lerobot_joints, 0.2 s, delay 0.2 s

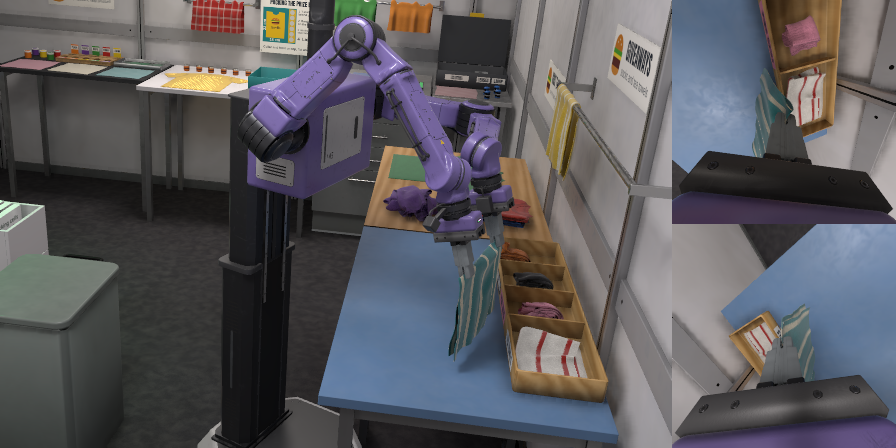R joints 147 -16 -2 107 -156 27 65, 551 -197 1043, 31 1 -95, -95 -1 -31, 2. L joints 86 19 93 92 -79 -104 16, 548 4 1044, 32 0 -95, 95 1 32, 3. Torso joints 840. Base. Camera 1006 -1599 1709, -45 81 -37, 86 50 6
{"right_j1.pos": 147.3, "right_j2.pos": -16.0, "right_j3.pos": -2.0, "right_j4.pos": 107.5, "right_j5.pos": -155.9, "right_j6.pos": 27.3, "right_j7.pos": 65.2, "right_grip.pos": 2, "left_j1.pos": 85.9, "left_j2.pos": 19.1, "left_j3.pos": 92.5, "left_j4.pos": 91.6, "left_j5.pos": -79.1, "left_j6.pos": -103.8, "left_j7.pos": 16.0, "left_grip.pos": 3, "t1.pos": 839.8, "forward.pos": 0.0, "left.pos": 0.0, "turn_left.pos": 0.0}

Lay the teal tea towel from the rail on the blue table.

{"right_j1.pos": 147.3, "right_j2.pos": -16.8, "right_j3.pos": -1.9, "right_j4.pos": 108.4, "right_j5.pos": -155.1, "right_j6.pos": 26.6, "right_j7.pos": 65.7, "right_grip.pos": 4, "left_j1.pos": 85.3, "left_j2.pos": 19.5, "left_j3.pos": 92.3, "left_j4.pos": 92.0, "left_j5.pos": -79.6, "left_j6.pos": -103.0, "left_j7.pos": 15.0, "left_grip.pos": 4, "t1.pos": 839.8, "forward.pos": 0.0, "left.pos": 0.0, "turn_left.pos": 0.0}
